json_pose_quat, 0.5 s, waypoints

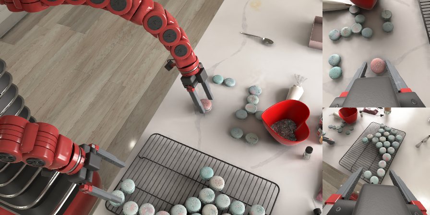R 675 -186 156, 50 32 -81, 38 -92 -13, 80. L 746 243 25, 43 -3 -90, -6 -100 0, 55. Camera 991 -547 988, -30 57 -77, 90 43 -3
{"right": {"position": [0.675, -0.186, 0.156], "rotation": [0.119, -0.936, -0.165, -0.288], "gripper": 0.080}, "left": {"position": [0.746, 0.243, 0.025], "rotation": [0.006, 0.975, -0.030, 0.219], "gripper": 0.055}}

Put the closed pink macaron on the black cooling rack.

{"left": {"position": [0.746, 0.240, 0.015], "rotation": [0.005, 0.981, -0.030, 0.191]}}
